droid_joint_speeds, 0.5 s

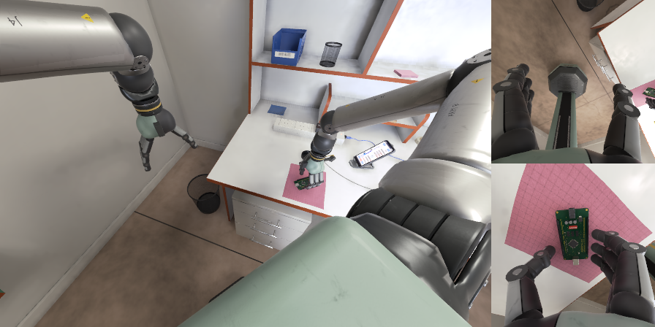R joints -25 112 -12 112 -47 5 -50, 364 -523 39, 1 0 -100, -97 23 -1, 57, tips 0 -38 145, 23 37 147, 0 36 147, -23 37 147. L joints 127 -3 -119 76 -69 43 -103, 559 -36 292, 0 0 -100, 0 -100 0, 126, tips 0 76 145, 23 -74 147, 0 -74 147, -23 -74 147. Torso joints 675. Base. Camera 121 -44 650, 57 -35 -74, -52 -85 0

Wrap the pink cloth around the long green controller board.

[0.01, 0.01, 0.00, -0.01, -0.01, 0.02, 0.00, 0.54, 0.000, 0.000, 0.000, 0.000, 0.000, 0.000, 0.000, 0.000, 0.000, 0.000, 0.000, 0.000, 0.00, 0.00, 0.00, 0.00, 0.00, 0.00, 0.00, 0.00, 0.000, 0.000, 0.000, 0.000, 0.000, 0.000, 0.000, 0.000, 0.000, 0.000, 0.000, 0.000, 0.000, 0.000, 0.000, 0.000]
